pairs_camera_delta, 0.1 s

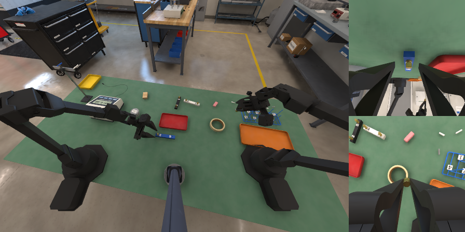R 341 -32 612, -17 29 94, 97 -9 20, 10. L -116 102 688, 73 50 48, 19 -81 55, 41. Head 0 55. Camera 1508, 0 -57 -82

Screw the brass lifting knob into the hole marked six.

R: position x=+0 y=+0 z=+0 rotation rx=+0.0 ry=+0.0 rz=+0.1 grip=-5 | L: position x=-1 y=-4 z=+1 rotation rx=-0.9 ry=+3.7 rz=-4.4
